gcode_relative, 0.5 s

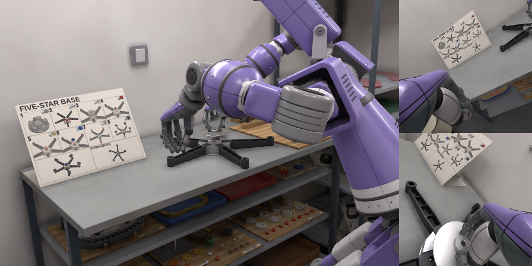R 571 -241 94, 0 0 -100, 99 14 0, 26, tips 15 25 124, 24 67 125, 6 66 125, -10 42 56. L 380 338 222, 0 0 -100, -97 24 0, 0, tips 14 -41 123, 22 -50 125, 4 -50 125, -13 -51 122. Base. Camera -179 1252 582, 46 -84 -29, -88 -47 -4

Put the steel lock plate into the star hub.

T1 G91 G1 X3.6 Y0.4 Z-6.5 A0.3 B0.4 C0.0 S11.6
T1 M100 (index) -0.2 -2.0 -0.8
T1 M100 (ring) 0.0 1.8 -0.6
